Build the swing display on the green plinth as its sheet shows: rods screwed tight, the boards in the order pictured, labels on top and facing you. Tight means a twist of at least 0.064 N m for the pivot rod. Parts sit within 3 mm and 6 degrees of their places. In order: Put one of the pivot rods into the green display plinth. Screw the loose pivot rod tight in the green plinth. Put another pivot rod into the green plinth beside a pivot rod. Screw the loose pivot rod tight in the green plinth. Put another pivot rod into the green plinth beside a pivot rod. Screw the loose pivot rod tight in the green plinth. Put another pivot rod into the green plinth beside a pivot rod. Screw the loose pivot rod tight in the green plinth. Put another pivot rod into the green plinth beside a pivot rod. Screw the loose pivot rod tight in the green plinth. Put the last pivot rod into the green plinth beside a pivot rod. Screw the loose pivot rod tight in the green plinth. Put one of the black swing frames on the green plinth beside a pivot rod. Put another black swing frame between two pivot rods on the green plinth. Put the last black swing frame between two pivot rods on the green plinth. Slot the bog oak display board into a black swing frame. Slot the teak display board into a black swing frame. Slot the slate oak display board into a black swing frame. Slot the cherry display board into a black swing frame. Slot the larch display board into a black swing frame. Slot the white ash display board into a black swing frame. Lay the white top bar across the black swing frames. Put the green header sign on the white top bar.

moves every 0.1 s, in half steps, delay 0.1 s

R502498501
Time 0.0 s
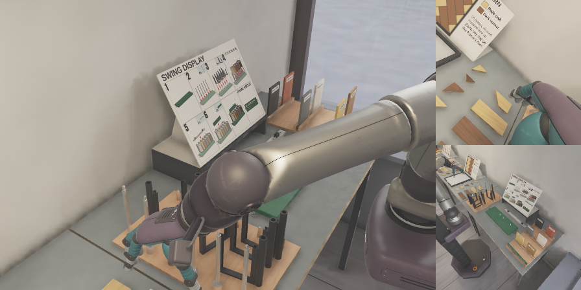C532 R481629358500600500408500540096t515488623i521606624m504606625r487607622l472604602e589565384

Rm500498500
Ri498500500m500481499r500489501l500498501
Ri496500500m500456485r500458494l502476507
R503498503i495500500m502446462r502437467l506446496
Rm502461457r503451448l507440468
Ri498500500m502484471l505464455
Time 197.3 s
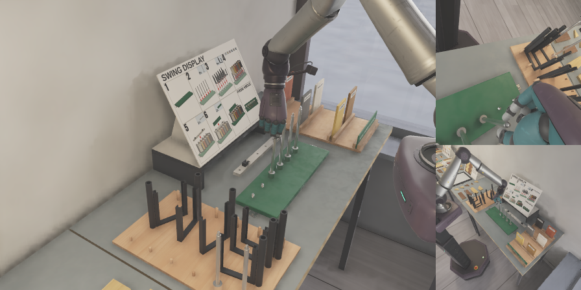C532 R546652510501595531499531405002t515534624i516559626m507544574r490540566l478539560e572534464

R498498501500590500500t500503500
R495498503500620500500t501505498i502491498m500500499l500500499e501492490
R495500503500638500500t501510496i502485495m500500497r500500497l501500498
R496500505500646500500t502514494i503481493l501500497
R498498508502648501500t503515495i503483494m500500497r500500497
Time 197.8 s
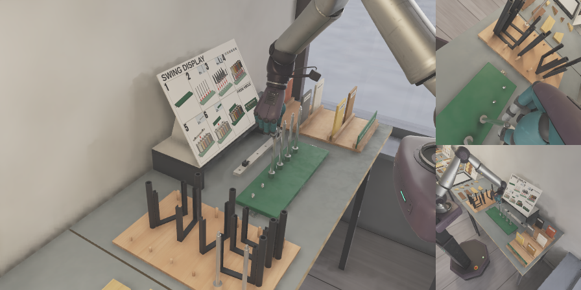C532 R545652510521595523438531428000t514535624i516557625m507544572r490540564l479539558e572532462

R500498508502650501500i503485494m500500497r500500497l501501497e491482460
R502498509502650501500m500500497r500500497e483486451
R504498507500650500500m500500497r500500497l500500498e473492442
R507498506500650500500m500500497r500500497l500500498
R508498507501648498500
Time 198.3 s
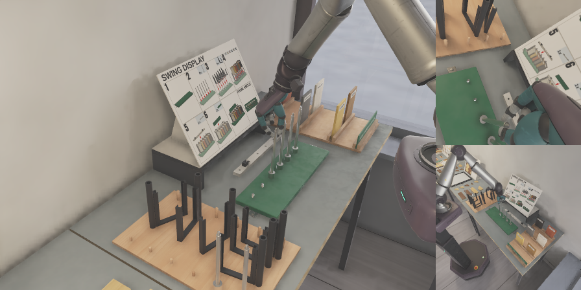C532 R545652511530595493407531519000t514536624i517556625m507544568r490540560l479539554e569530453

R509498505502646499500t504515495m500500497r500501498l500501498e435524410
R510500503502644499500e418546396
R510500501502644499500t505515495m500500497r500501498e407570385
R511500499501642498500e406592382
R511500499501642498500m500501498r499501499l500501499e408612387
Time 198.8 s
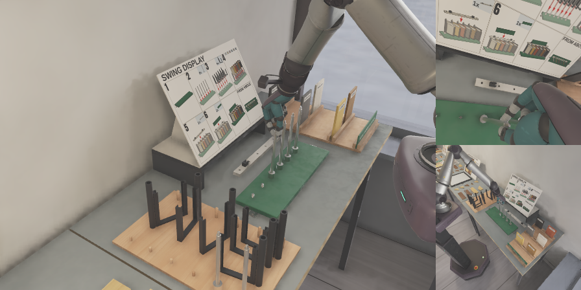C532 R546652511510595470469531590000t515536624i517556625m507544564r490541557l479540552e554538434

R509498497501642498500e419622401
R510498495501644496500e432624421
R508500494501646498500r500502499e447616447
R508500494499648498500e459604475
R507500492499650498500e470588497
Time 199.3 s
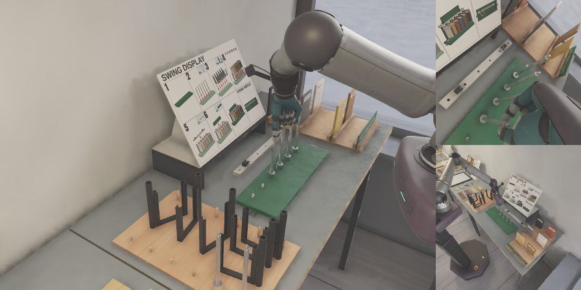C532 R546652511480595476560531574000t515536624i517556625m507545562r490543556l478541551e541561419

R505500491499650498500e478568517
R505500491499650498500e484554533
R502500492498650499500e490538547
R500500492498650499500e494528555
R498500493498640501500t505515495e498518556
